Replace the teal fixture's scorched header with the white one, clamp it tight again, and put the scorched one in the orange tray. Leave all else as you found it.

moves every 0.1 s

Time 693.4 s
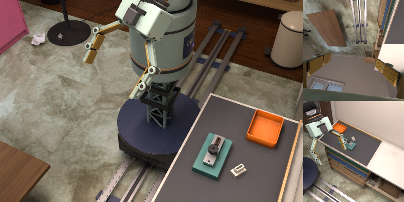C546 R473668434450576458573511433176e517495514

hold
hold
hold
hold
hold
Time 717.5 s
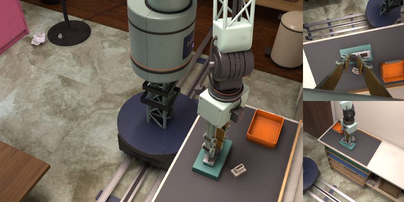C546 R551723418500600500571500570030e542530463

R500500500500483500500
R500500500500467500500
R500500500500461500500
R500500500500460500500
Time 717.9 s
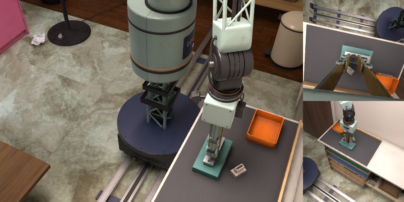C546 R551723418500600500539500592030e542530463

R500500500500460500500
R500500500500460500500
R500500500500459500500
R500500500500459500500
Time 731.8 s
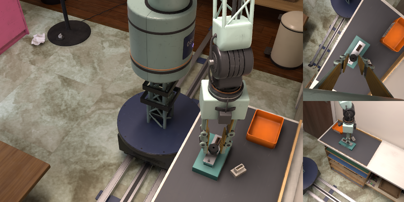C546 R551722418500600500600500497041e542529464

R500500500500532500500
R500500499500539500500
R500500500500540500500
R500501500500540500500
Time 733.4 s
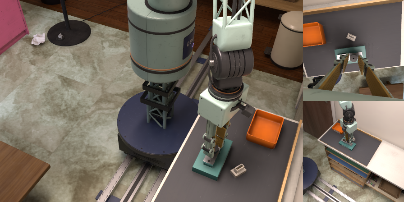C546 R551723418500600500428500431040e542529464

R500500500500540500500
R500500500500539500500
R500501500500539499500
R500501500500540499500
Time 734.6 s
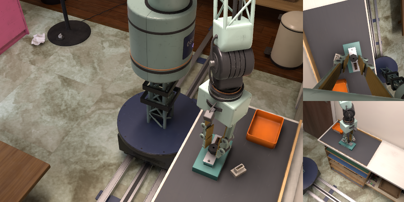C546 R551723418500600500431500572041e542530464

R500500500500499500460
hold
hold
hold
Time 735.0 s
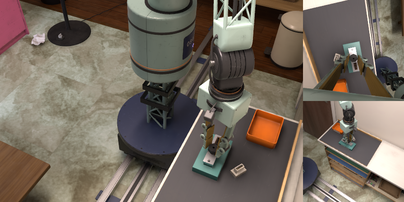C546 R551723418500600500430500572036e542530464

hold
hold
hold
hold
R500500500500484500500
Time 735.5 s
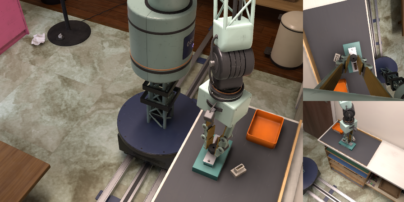C546 R551723418500600500430500572030e542530464

R500500500500467500500
R500500500500460500500
R500500500500460500500
R500500500500460500500
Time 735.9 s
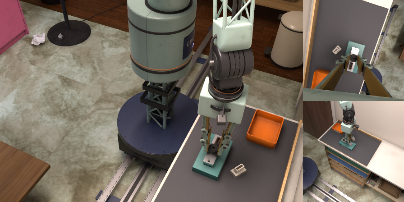C546 R551723418500600500403500525030e542530463

R500500500500460500500
R500500500500460500500
R500500500500460500500
R500500500500460501500
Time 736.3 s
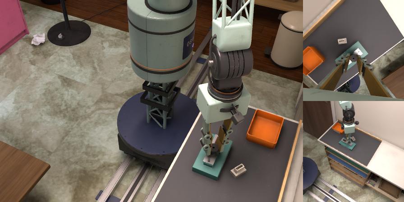C546 R551723418500600500406500465030e542530463

R500500500500460500500
R501500500500460500500
R501499500500460501500
R501499500500460500500
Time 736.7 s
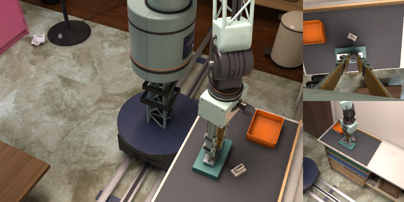C546 R551723418500600500443500418030e542530463

R501499500500460500500
R501499500499460500500
R501499500500460500500
R501499500500460500500
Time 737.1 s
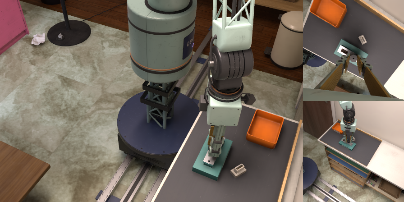C546 R551723418500600500500500400030e542530463

R501499501499460500500
R501499501500461499500
R501498501500460500500
R500498501500460500500
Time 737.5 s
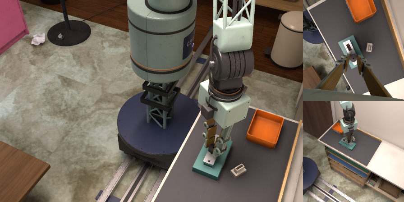C546 R551723418500600500557500418030e542530464

R501498501500460500500
R500498501500460500500
R500499501500460500500
R500500500501463500500
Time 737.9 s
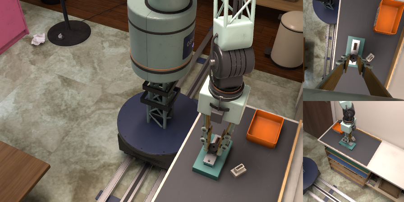C546 R551722418500600499594500465030e542529464

R500500500501477500500
hold
R500500501
hold
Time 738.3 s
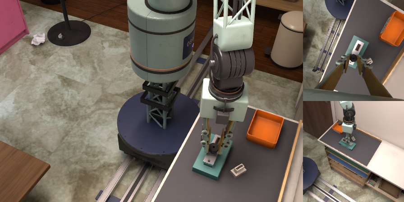C546 R551722418500600500599500485030e542529464

R500499501
R500494500
R500489500500501500500
R502490495500505499500
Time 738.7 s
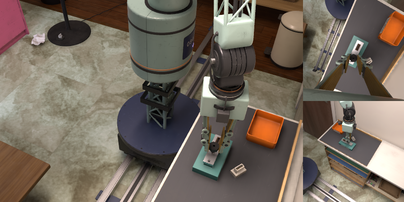C546 R551721418500600500599500485030e542528466

R505495488500510499500
R507501482501514500500
R508503480500516500500
R508505479499517500500
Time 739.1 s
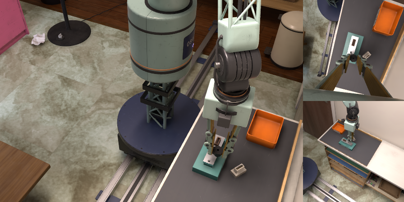C546 R554719411500600501594500466030e543530464

R508506479499518500500
R508507478499518500500
R508509479499517500500
R508511479499517500500
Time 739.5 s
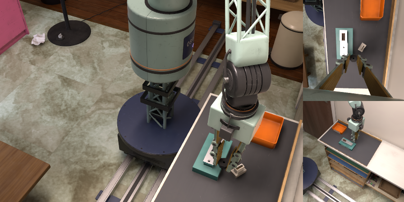C546 R557722403500600501583501444030e545535459

R508512479498517500500
R507515479498517500500
R507516481498515499500
R505518486499511499500
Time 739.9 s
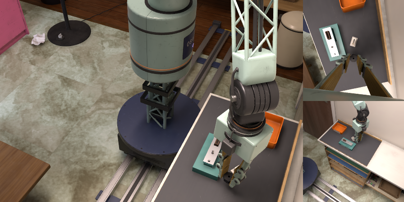C546 R561729393499600501564501423030e548543452

R503517492499507500500
R502515497
R501510499
R500505500499500499500
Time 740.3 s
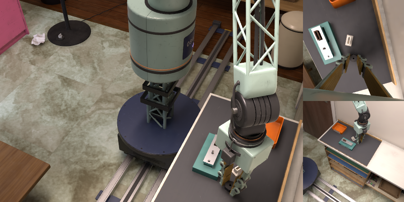C546 R562735391499600500559501420030e549548449

hold
hold
hold
R500500500500500500517
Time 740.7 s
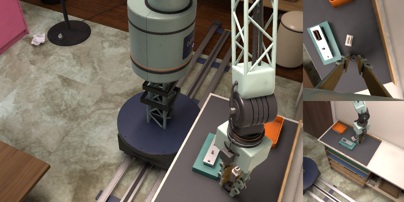C546 R562735391500600500559500419030e548548448

hold
hold
hold
hold
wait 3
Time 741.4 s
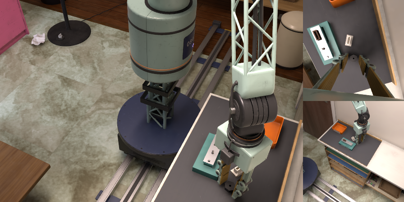C546 R562735391500600500559500419048e548548448

R500493500
R500486501499502500500
R499479505497513498500
R498477509494526495504
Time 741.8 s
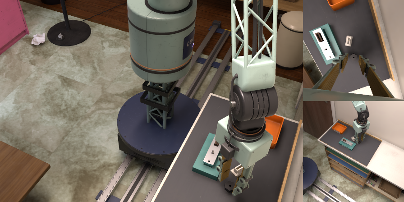C546 R562730392501600498553497415048e547543452

R496479513492537493500
R496485516491544492500
R496490517492547491500
R496491517492545491500
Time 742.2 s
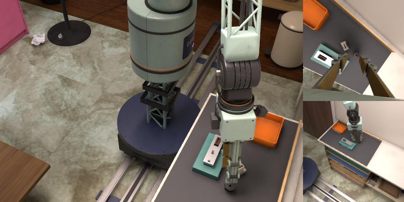C546 R560723398507598482492482402052e544532461

R496493514494538492500
R497496513495532494500
R496498512495529494500
R496499515493534493500
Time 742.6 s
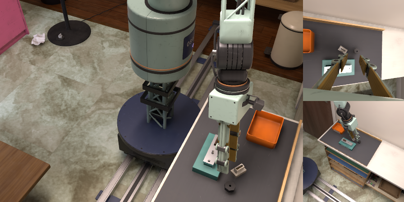C546 R558720404504595469442477422052e546528466

R495497518490541491500
R495497520488543491500
R494497520488542492500
R495499519487541492500
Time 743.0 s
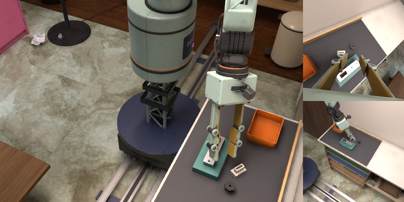C546 R556719411494589455405481475052e555527469

R494500519485540492500
R495501519484535494500
R495502517484530496500
R497502513487523497500
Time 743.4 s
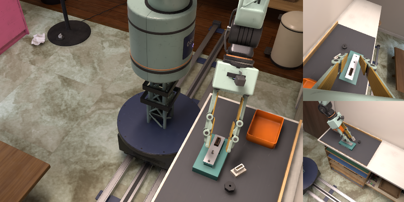C546 R554719419478579443404494529052e572534469

R498503508491515499500
R498503505494509500500
R499504503497505501500
R500502502499503501500
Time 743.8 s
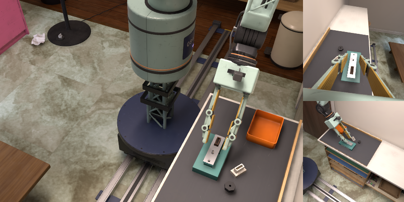C546 R553720422471574439410500544052e581539468

hold
hold
hold
hold
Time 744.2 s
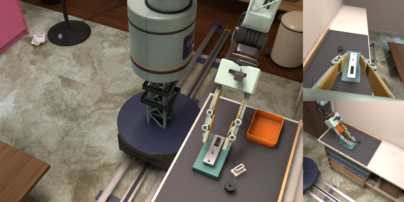C546 R553720422470574440411500545052e582539469

R499506500
R499512500
R500516499
R500515499499500500500
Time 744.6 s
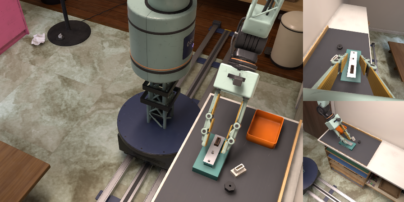C546 R553725422469573439411500545052e583544465

R499512500
R500508500
hold
R500501500
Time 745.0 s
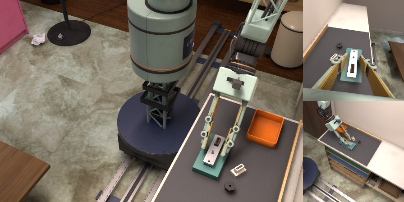C546 R553728422469573439411500545052e585548463

hold
R500500500500500500460
R500500500500500500460
R500500500500500500460
hold
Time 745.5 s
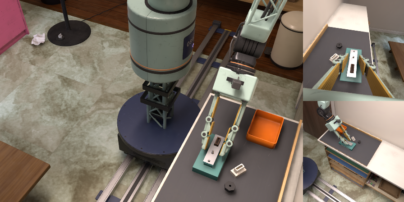C546 R553728422469573439411500545040e585548462

R500500500500500500460
hold
hold
hold
R500496500
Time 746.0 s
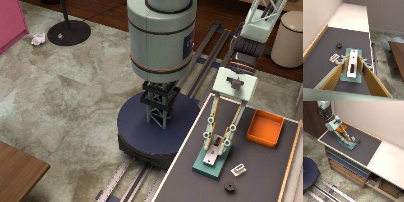C546 R553728422469573439411500545033e585548462

R500491500
R500485500
R499481497
R493480482
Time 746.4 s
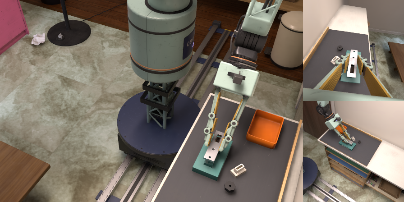C546 R553721421470573439411500545033e582542466

R486484465500500500500
R481493453
R480500451
R481509450
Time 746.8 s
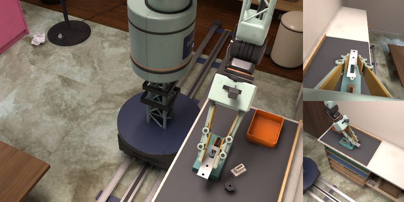C546 R545719401469574440411499545033e568538463

R481516452
R484525458
R487531467
R492531480
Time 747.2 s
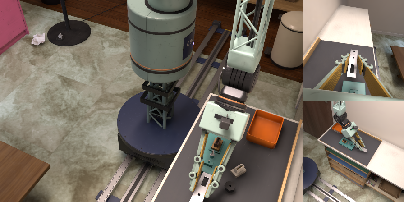C546 R539730385469574440411499545033e560549451

R496525491
R499517498
R500512500
hold
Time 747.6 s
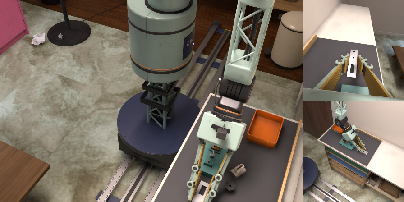C546 R538737383469573439411500545033e560557445

hold
R500500501
hold
R500501500500500500519
hold
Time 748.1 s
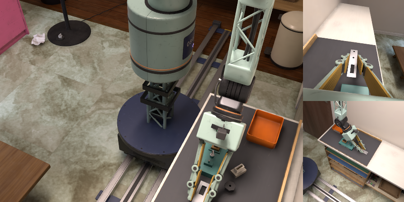C546 R538737383470573439411500545033e561558445

R500500500
hold
hold
hold
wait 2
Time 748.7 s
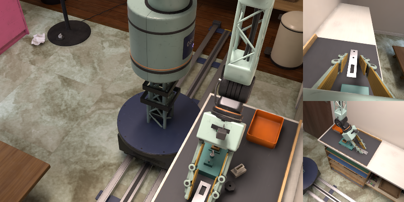C546 R538737383470573439411500545052e561558445

R500496500
R501491501
R502481505
R505474512500500500482
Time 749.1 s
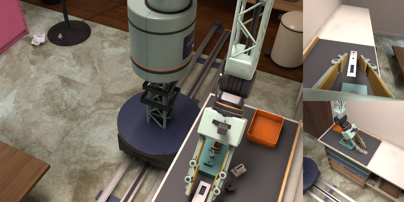C546 R538733384470573439411500545052e560554448

R510470525
R515472537
R519478544
R520484548
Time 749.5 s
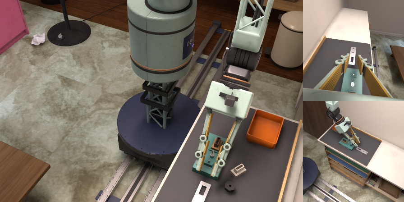C546 R545720401471573438410501544034e566542459

R521490549
R520493549
R519497546
R517500541502501500500
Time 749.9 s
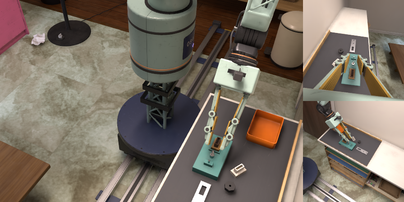C546 R554717422471573438410501544034e579538469

R512503530
R508505518
R504506510
R502504506
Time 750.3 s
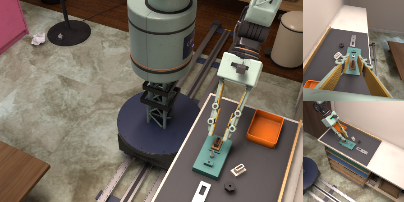C546 R556719429470573439411501545034e587539472

hold
hold
R500501500
hold
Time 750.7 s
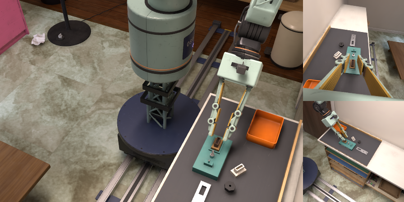C546 R557720429470574440411500545034e587539472

hold
hold
R500506500
R500512500
R500515500
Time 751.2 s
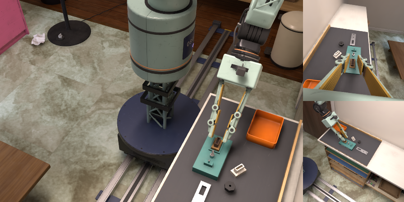C546 R557721429470574440411500545034e588542470

R500514500
R500511500
R500508500
hold
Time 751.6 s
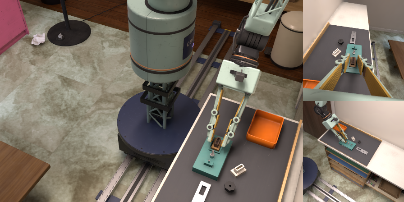C546 R557727429470574440411500545034e591548467

R500501500
R500501500
R500501500500500501466
hold
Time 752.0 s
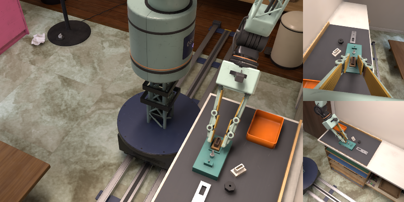C546 R557727429470574440411500545034e591548466

R500500500500500500500
hold
hold
hold
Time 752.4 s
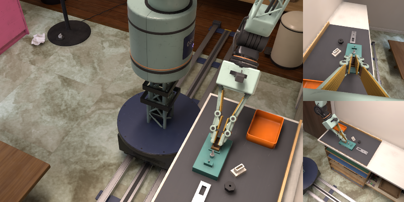C546 R557727429470574440411500545012e591548466

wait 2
R500495500
R502489501
R508483504500499500500
R516480507500498500500
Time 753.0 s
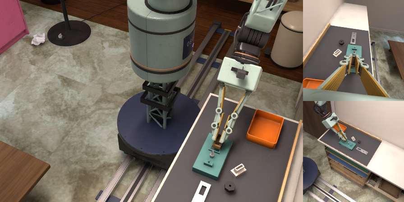C546 R558723430470574439410500544012e591544470

R529481513500497500500
R541485518500495500500
R547490520500495501500
R548494521500495500500
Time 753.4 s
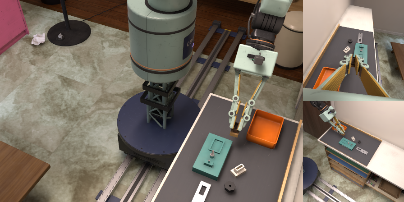C546 R571717436473574438408500539012e600537485

R548499521501494500500
R548503521501494500500
R543506518500495499500
R536508515500495499500
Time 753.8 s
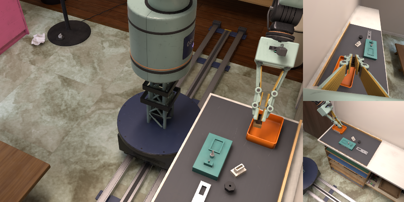C546 R594717446478573435405499532012e615537499

R524510510501496499500
R515509506
R507508502
R502506501501499499500
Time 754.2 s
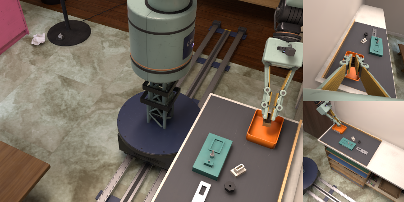C546 R601721449480573435404499529012e621541502

R500503500
hold
hold
hold
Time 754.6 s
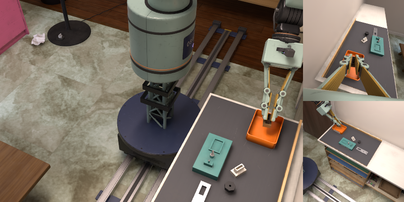C546 R601722449481574435404500528012e621541502

hold
R500500499
hold
hold
hold
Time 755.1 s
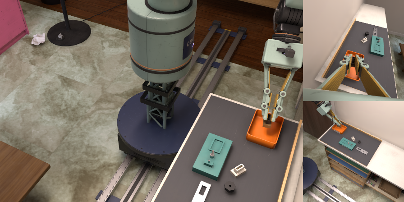C546 R601722449481574435404500528012e621541501

R499506500
R499513500
R500519499499500500500
R500520500
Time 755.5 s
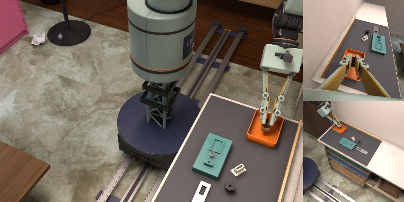C546 R601728449481573435404500528012e624546499

R500517500
R500512500
R500507500
R500505500
